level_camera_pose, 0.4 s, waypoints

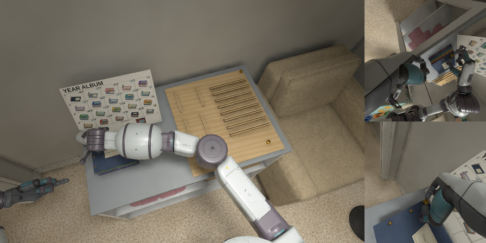R -441 1017 365, -1 100 0, -81 -1 59, 11, tips 24 35 134, 26 79 135, 8 56 80. L -528 907 168, 94 -18 29, -17 -98 -5, 0, tips 44 -96 117, 40 -136 150, 8 -50 80. Base. Camera 1080, 0 90 44, 100 0 0
R390754341499600500419499559011t500500500i500500500m500500500 L368727292594482529483402495000t500500500i500500500m500500500 B500500500

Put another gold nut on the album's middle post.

R390751341499600500419499559015t500498500i499505500m500499512 Lt500499500
